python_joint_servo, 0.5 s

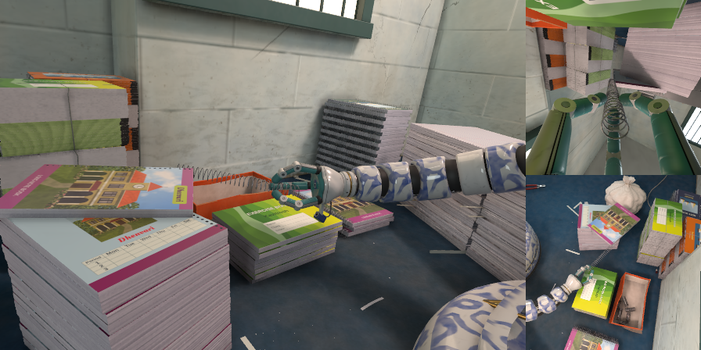R joints -39 -3 24 16 165 -16 170, 661 12 212, 46 89 -5, -81 45 37, 19, tips 0 -19 146, 15 9 145, -14 8 144. Torso joints 46. Camera 140 490 480, 73 -61 -33, -61 -78 9
arm.servo_j([-0.686, -0.050, 0.424, 0.276, 2.880, -0.283, 2.971])
arm.gripper.move(0.019)
arm.move_thumb(0.000, -0.019, 0.146)
arm.move_index(0.015, 0.009, 0.145)
arm.move_middle(-0.014, 0.008, 0.144)
torso.move(0.046)

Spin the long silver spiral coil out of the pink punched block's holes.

arm.servo_j([-0.613, -0.046, 0.416, 0.294, 2.824, -0.283, 3.013])
arm.gripper.move(0.004)
arm.move_thumb(0.000, -0.013, 0.143)
arm.move_index(0.007, 0.003, 0.141)
arm.move_middle(-0.009, 0.004, 0.143)
